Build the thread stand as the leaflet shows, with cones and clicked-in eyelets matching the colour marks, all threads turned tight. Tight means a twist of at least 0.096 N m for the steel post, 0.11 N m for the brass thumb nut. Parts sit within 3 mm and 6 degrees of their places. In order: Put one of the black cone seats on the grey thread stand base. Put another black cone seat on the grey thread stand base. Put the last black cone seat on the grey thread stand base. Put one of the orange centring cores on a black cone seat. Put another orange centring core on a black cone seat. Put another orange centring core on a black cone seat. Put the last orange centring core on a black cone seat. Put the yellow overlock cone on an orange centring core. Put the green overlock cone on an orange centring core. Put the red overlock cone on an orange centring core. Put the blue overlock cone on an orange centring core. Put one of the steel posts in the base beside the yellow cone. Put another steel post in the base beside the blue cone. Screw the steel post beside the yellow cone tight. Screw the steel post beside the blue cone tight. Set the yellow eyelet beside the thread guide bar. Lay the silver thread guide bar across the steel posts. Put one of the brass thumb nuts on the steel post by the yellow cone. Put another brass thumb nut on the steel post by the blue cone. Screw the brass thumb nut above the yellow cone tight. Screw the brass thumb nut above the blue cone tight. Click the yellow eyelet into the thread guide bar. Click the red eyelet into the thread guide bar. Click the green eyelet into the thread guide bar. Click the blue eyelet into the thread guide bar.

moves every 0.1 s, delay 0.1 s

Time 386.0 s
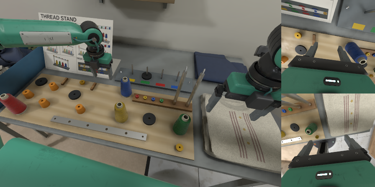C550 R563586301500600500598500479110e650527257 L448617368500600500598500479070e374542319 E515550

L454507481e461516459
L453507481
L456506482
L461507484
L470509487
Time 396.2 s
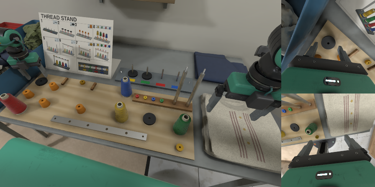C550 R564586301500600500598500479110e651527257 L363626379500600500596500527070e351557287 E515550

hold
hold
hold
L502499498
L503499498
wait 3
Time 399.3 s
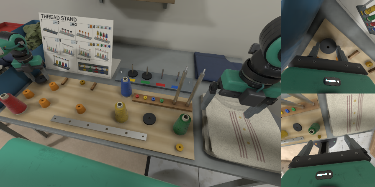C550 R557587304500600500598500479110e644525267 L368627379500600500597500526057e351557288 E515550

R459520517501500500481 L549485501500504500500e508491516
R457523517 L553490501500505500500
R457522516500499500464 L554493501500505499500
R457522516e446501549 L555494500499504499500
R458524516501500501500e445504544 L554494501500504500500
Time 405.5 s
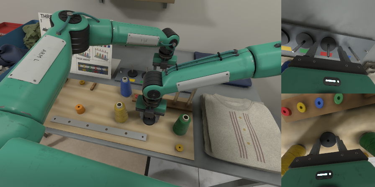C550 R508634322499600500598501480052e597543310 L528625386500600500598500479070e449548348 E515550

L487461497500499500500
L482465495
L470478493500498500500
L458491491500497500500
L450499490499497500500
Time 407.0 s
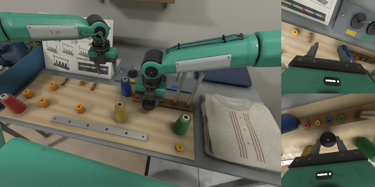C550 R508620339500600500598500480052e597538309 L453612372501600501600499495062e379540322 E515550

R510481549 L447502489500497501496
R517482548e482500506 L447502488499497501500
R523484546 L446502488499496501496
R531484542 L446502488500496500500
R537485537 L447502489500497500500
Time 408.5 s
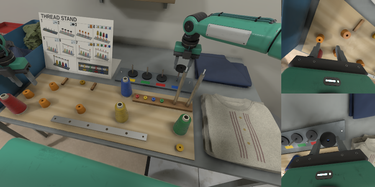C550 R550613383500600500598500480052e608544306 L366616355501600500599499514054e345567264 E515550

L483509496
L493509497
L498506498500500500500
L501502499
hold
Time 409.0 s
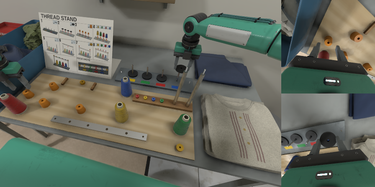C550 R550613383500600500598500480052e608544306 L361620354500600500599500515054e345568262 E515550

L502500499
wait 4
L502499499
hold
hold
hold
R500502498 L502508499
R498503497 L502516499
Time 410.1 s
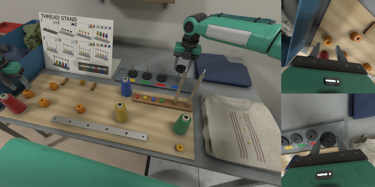C550 R550613383500600500598500480052e608544306 L361620354500600500599500515054e345568262 E515550

R498504496 L501524500
R498504496 L501527500e501500506
R500507498 L501523499
R501512499 L501515498500500500460
R501521499 L501507498500500500460
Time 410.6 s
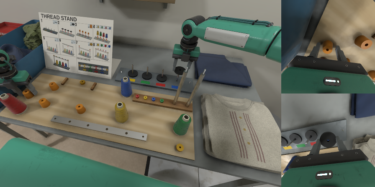C550 R549616382500600500598500480052e608545306 L361632354500600500599500515050e345568263 E515550

R501529499 L501501499500500500461
R501532499e484514509 L501501499
R501529499
R501521499
R501514499500500500518
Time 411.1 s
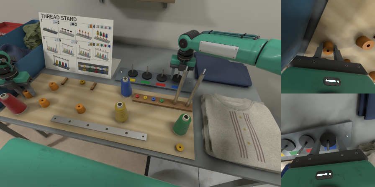C550 R549631382500600500598500480052e607553308 L361633355500600500599500515035e345568263 E515550

R501507499
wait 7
R500500499
hold
hold
hold
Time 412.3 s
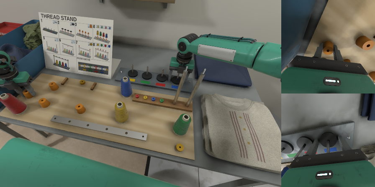C550 R548632382500600500598500480070e606554308 L361633354500600500599500515035e345568263 E515550

R501494498 L502494499
R502485498 L506487500
R505472496 L516480503500502500500
R509461493e498476498 L527477506500504500500
R514455487 L539479511500506500500
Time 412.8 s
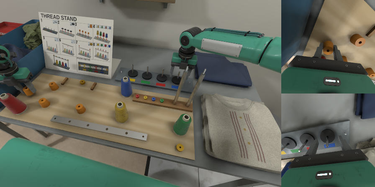C550 R550623381500600500598500480070e608551307 L366627356500600500599500513035e345567264 E515550

R518454482 L548484514500507500500
R524458476 L552489515500507500500
R528463470e520476481 L553492515500507499500
R528467464e521476478 L553493515500507499500
R526468461 L553494515500506499500
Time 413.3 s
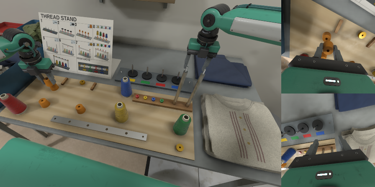C550 R563598367500600500598500480070e626534292 L394619365500600500600500499035e350557285 E515550

R522469459 L553494515500506500500e518481538
R518469457 L552494515500506500500e521480538
R512470455 L552494516501505500500
R506473454 L552494516501504499500
R501484456e506486485 L552494515500504499500
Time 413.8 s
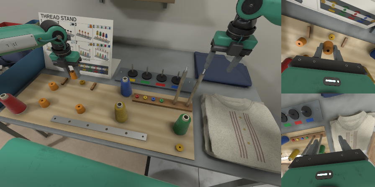C550 R571581344500600500598500480070e640527274 L423616375500600500599500489035e363546307 E515550

R497498458e504491490 L552494515500504500500
R491514458e502498496 L553494515500504500500
R487526458e500502501 L553494516500503499500
R485531460e497503507 L552494516501503499500
R484529464e494502512 L552494515501502500500
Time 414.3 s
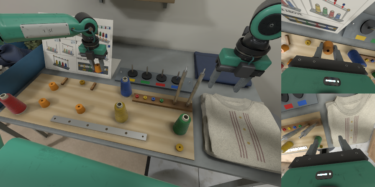C550 R565589321500600500598500480070e645528266 L451613384500600500598500482035e383539326 E515550

R484525470e492501515 L552494515500502500500
R487520477e489500517 L551494515
R491514484 L548495514501501500500
R494509489 L545496513
R498505494 L537498511
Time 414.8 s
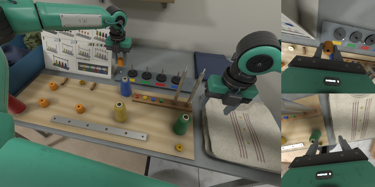C550 R558598310500600500598500480070e645529268 L478609392500600500598500480035e407537339 E515550

L529502508e520503508
R501500499 L519505504
L511506502
L505505500
L502502499
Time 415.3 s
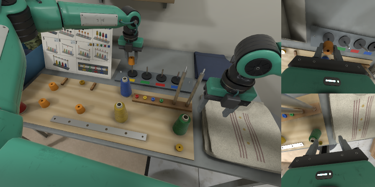C550 R558598310500600500598500480070e645530268 L487612396500600500598500480035e416538343 E515550

hold
hold
R501501499
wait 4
L500500499
hold
hold
hold
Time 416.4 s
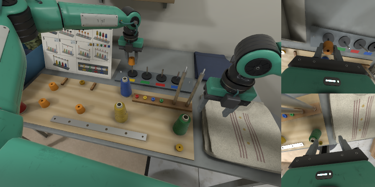C550 R558598310500600500598500480070e645530268 L487612396500600500598500480035e416538343 E515550

L501503498
L500506498
L500508499
L501511499
L501518499
L500524499
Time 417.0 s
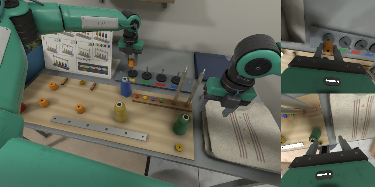C550 R558598310500600500598500480070e645530268 L487615396500600500598500480035e416540343 E515550

L501525499
L501524499
L501519499
L501512499500501500517
L500505499
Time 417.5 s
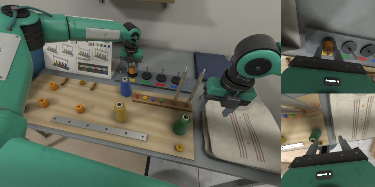C550 R558598310500600500598500480070e645530268 L487628395500600500598500480035e417546344 E515550

hold
hold
hold
hold
L501494499e495496498
L501485499e493493497
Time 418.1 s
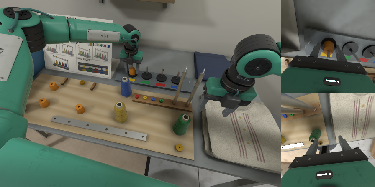C550 R558598310500600500598500480070e645530268 L487629396500600500598500479052e417547344 E515550

L499473498e490491496
L495466497500499500500e485487493
L488465495
L478469493500499500500
L466480489500498500500
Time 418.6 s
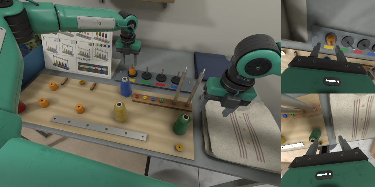C550 R558598310500600500598500480070e645530268 L481611394500600500598500480052e410537341 E515550

L456491487500498500500
L451499486500498500500
L450502485500498501500
L450503484500498501500e454507472
L450504485500497500500e456508470
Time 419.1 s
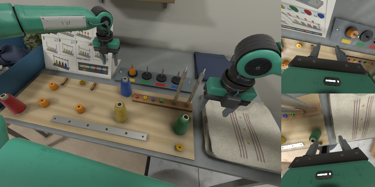C550 R558598310500600500598500480070e645530268 L458609387500600501599500484052e391538331 E515550

L449504485499497500500e457512468
L449504485499498500500e460514467
L450505485500498501500
L450504485500498501500
L450504485500498501500
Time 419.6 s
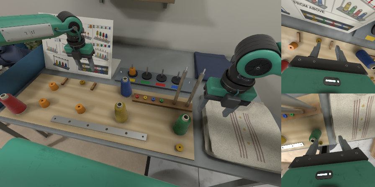C550 R558598310500600500598500480070e645530268 L426612379500600500599500489052e366544311 E515550

L450504485500497500500
L450504485500497500500
L450504485
L454503486500498501500
L458504487500497501500
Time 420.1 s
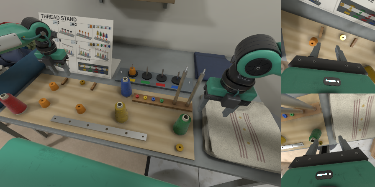C550 R559598310500600500598500480070e646530268 L399614371500600501600500493052e353554291 E515550

L467508489
L476511492499499500500
L486510495
L494508497
L498505498
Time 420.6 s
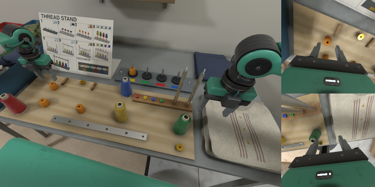C550 R559598310500600500598500480070e646530268 L386619368500600500600500495052e349558283 E515550

hold
L501501499
hold
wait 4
L502499499
hold
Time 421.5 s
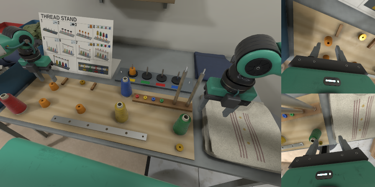C550 R559598310500600500598500480070e646530268 L386620368500600500600500495052e349558283 E515550

hold
hold
L502508498
L502517499
L501524499
L501528499
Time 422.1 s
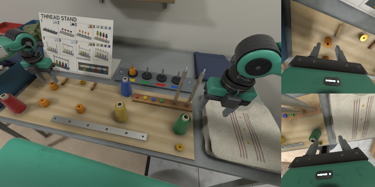C550 R559598310500600500598500480070e646530268 L386625368500600500600500495052e350558284 E515550

L502523499
L502515499
L501507498
hold
hold
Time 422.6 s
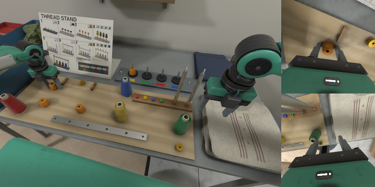C550 R559598310500600500598500480070e646530268 L386634368500600500600500495052e350558285 E515550

L502499499500500500460
L502500499500500500460
L501500499500500500460
hold
L501500498
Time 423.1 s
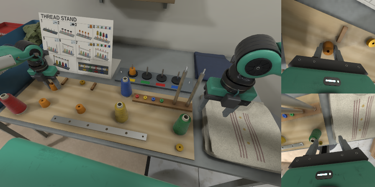C550 R559598310500600500598500480070e646530268 L387634368500600500600500495036e350558285 E515550

hold
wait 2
L503493499
L506486500
L517481502
L529479504500501500500
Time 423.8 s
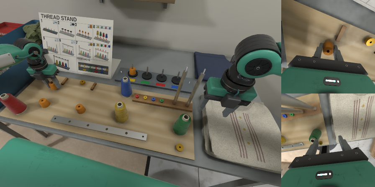C550 R559598310500600500598500480070e646530268 L388631368500600500600500495036e350558285 E515550

L541483506500502501500e511487522
L551487508500502500500
L555490510500502500500
L555493509500502500500
L555492509501502499500
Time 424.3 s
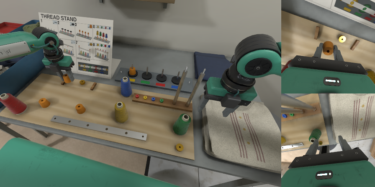C550 R559598310500600500598500480070e645530268 L413622373499600500600501492036e360550303 E515550

L555492508500502499500e525488532
L555491508500502500500e528487532
L555491509501502500500e529489530
L555492509500502499500e531492529
L554492509500502499500e532494527
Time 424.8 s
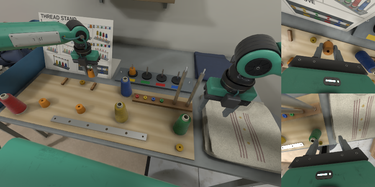C550 R558598310500600500598500480070e645530268 L440617378499600500599501489036e374543319 E515550

L554492509500502500500e534495526
L554492509500502500500e535496524
L555492509501503499500e536497522
L555492509e537499520
L554493509500502500500e539499518
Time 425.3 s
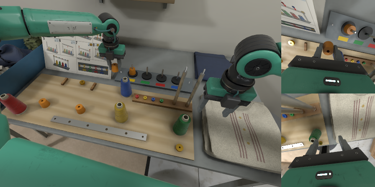C550 R558599310500600500598500480070e645530268 L470613384500600500599500484036e396538334 E515550

L553493509500502500500
L551494508501502500500
L547496507501502500500
L540500506
L531503505500501499500
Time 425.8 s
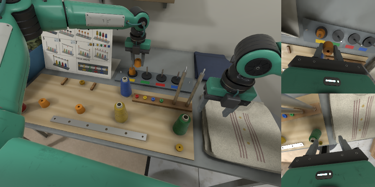C550 R558598310500600500598500480070e645530268 L500609389500600500598500480036e425537345 E515550

L520505503
L511506501
L505504500
L502502499
hold
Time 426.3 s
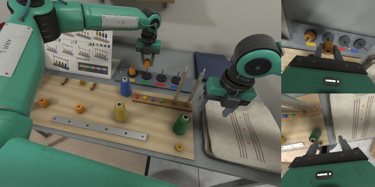C550 R558598310500600500598500480070e645530268 L508612391501600500598499480036e431539346 E515550

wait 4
L500501499
hold
hold
hold
L501503499
L501505499
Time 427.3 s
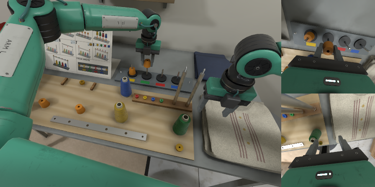C550 R558598310500600500598500480070e645530268 L508612391501600500598499480036e431540346 E515550

L501508499
L501511499
L501518499e495508501
L501524499
L501526499
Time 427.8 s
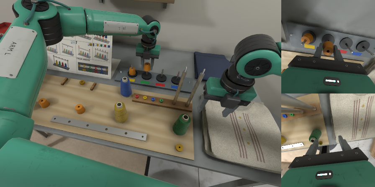C550 R558599310500600500598500480070e645530268 L508621391500600500598500480036e432543347 E515550

L500525499
L501519499
L501512499500500500516
L501505499
L500501499
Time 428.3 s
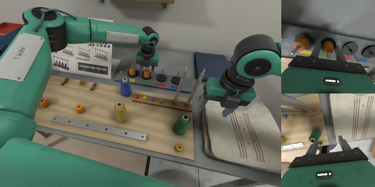C550 R558599310500600500598500480070e645530268 L508630391500600500598500480052e433548348 E515550

hold
hold
hold
L501493499
L501485499
L499473498
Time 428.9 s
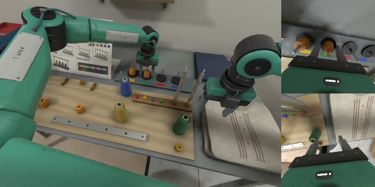C550 R558599310500600500598500480070e645530268 L508626391500600500598500480052e432546347 E515550

L496464496
L488464493
L479471490e469482491
L468483486500499501500e460488489
L458494482e449497486
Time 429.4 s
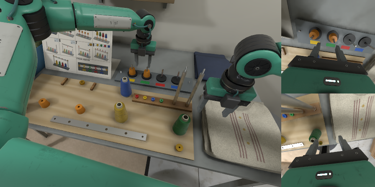C550 R558599310500600500598500480070e645530268 L498610387500600500598500480052e421537344 E515550

L452500479e443501482
L451502478500499500500e443503479
L451502478e444506476
L451503478e445508473
L451503479500499500500e447509470
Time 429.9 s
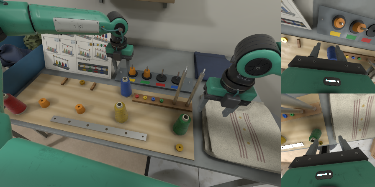C550 R558598310500600500598500480070e645530268 L471611376500600501598500481052e393536333 E515550

L450503478
L451503478499499501500
L451503478499499501500
L451503479500499501500
L451502479
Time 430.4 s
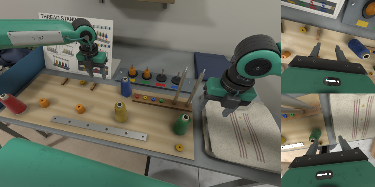C550 R558599310500600500598500480070e645530268 L446613365500600500599500483052e373541318 E515550

L450502478500499500500
L451503478
L451503479499499501500
L451502479499498501500
L451502478
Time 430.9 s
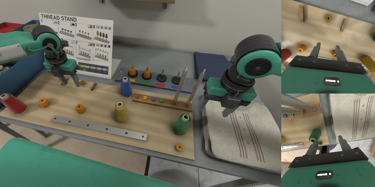C550 R559599310500600500598500480070e646530268 L415614353501600500599499486052e351555288 E515550

L451503478500499501500
L454503480e487527450
L459503482e491527456
L467506485500499500500
L475510488
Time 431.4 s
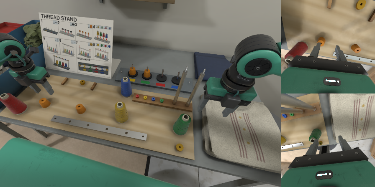C550 R559598310500600500598500480070e646530268 L391616343501600500599499487052e345568264 E515550

L485510493
L493508497
L498505498
L501503499
hold
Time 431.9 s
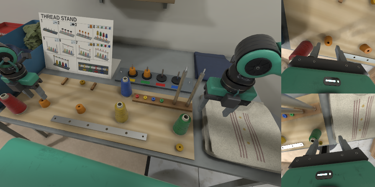C550 R559598310500600500598500480070e646530268 L386620341500600500599500487052e344570259 E515550

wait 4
L502499499
hold
hold
hold
L501508499
L502516500
